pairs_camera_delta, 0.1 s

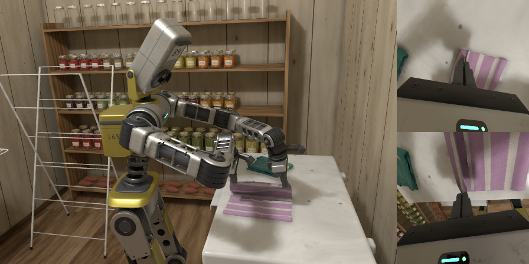R 144 190 1365, 21 76 62, -24 66 -72, 2. L 331 196 1307, 29 85 44, -26 51 -82, 3. Base. Camera 1535, -4 -95 -30

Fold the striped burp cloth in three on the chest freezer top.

R: position x=+0 y=-4 z=+11 rotation rx=-0.1 ry=-1.9 rz=-0.6 grip=+2 | L: position x=+2 y=-6 z=+18 rotation rx=-0.1 ry=-1.4 rz=-0.4 grip=+2 | base forward=+0 left=+0 turn_left=-1.7
